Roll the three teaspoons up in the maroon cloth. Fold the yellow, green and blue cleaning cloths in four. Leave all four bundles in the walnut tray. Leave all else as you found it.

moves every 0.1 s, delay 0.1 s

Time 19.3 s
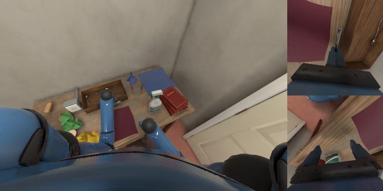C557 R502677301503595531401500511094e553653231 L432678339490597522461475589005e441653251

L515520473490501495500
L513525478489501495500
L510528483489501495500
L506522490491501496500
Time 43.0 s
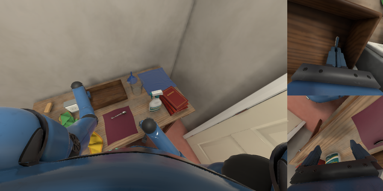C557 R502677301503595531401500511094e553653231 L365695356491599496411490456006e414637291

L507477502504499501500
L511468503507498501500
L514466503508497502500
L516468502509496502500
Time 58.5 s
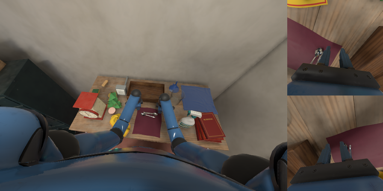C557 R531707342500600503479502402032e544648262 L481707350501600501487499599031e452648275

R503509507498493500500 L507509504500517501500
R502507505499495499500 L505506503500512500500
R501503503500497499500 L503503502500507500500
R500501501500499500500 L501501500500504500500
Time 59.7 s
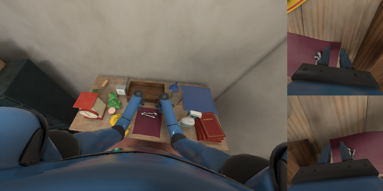C557 R532711345500600500488500401032e544647266 L483711352500600500512500599031e454647278

R500509500 L499509500500499501500
R500509500 L500509500
R500506500 L500507500
R500503501 L500503500
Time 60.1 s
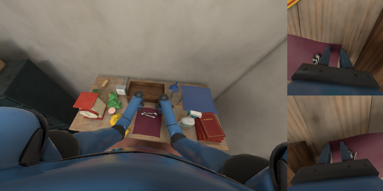C557 R532716345500600500488500401032e544647267 L483716352500600500511500599031e454646278

R500502500 L500501500
hold
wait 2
L500501500
R500501500 L500502500
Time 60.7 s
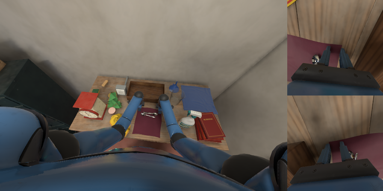C557 R532716345500600500488500401032e544647267 L483716352500600500511500599031e454646279

hold
L500502500
R500502500
hold
hold
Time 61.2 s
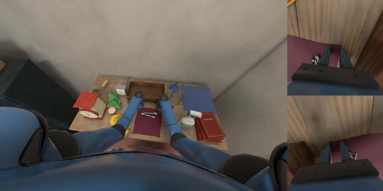C557 R532716346500600500488500401032e544647267 L483716352500600500511500599031e454646279

R500502500500500500497 L500503500500500500497
hold
R500501500
R500501500500500500497 L500502500499500500497
hold
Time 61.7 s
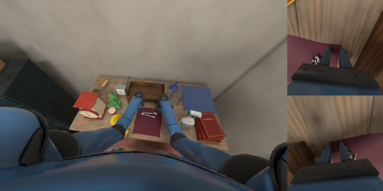C557 R532716346500600500488500401026e544647267 L483716353500600500511500599026e454646279

R500502500500500500497 L499502499500500500497
L499503499
R500502500500500500497 L500503499500500500497
L500502499
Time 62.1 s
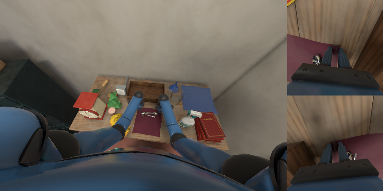C557 R532716345500600500488500401021e544647267 L483716353500600500511500599020e454646279

R501502501500500500497 L500502500499500500497
L500503500
R500501500500500500497 L499503500500500500497
hold
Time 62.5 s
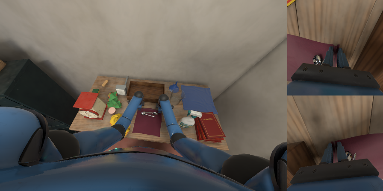C557 R532716346500600500488500401015e544647267 L484716353500600500511500599014e454646279

R500502501500500500497 L499503499500500500497
hold
R500502500500500500497 L500503500499500500497
hold
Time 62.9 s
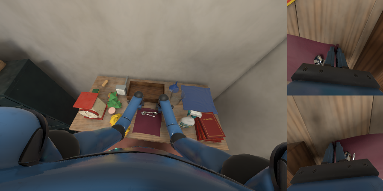C557 R532716346500600500488500401008e544647267 L483716352500600500511500599008e454646279

R501502500500500500497 L500503500500500500497
hold
L499502499
hold
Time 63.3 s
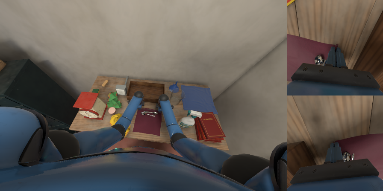C557 R532716345500600500488500401003e544647267 L484716353500600500511500599006e454646279

L500503500
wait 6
R500503501
hold
hold
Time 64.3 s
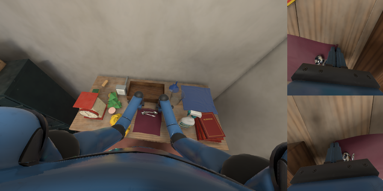C557 R532716346500600500488500401003e544647267 L484716353500600500511500599006e454646279

R501502500
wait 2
L499502500
R500500501 L499500500
R500497501 L499497500
R500493501 L500494499
R500492499502500500500 L500492498502501500500
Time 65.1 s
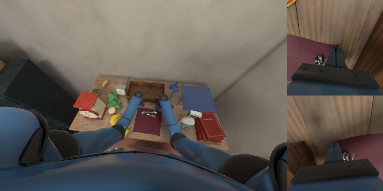C557 R532716345500600500488500401002e544647267 L483716352500600500511500599006e454646278

R500492498504500500500 L499492498504501500500
R500492498505500500500 L499492498505500500500
R500492498505500499500 L500493497505500499500
R500493498505500499500 L500493498506500499500
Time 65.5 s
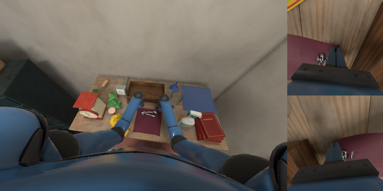C557 R532712345500600506488506401002e544649262 L483712351500600506512494599006e452648273

R500493499505500499500 L500493498505500500500
R500495498504500499500 L500495498504500500500
R500497499 L499497499
R500499500501499500500 L499498500501500500500
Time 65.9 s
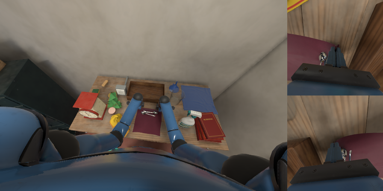C557 R532709344502599512488513401002e545650258 L483710350501599512512488599006e451649270

L500500500
R500500500
hold
hold
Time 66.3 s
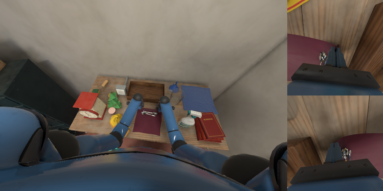C557 R532709344501599513489513401002e545650257 L483709350501599513512487598006e451650269

hold
hold
R500499499502501500500 L500499499502500499500
R500499498504501500500 L499499498504500499500
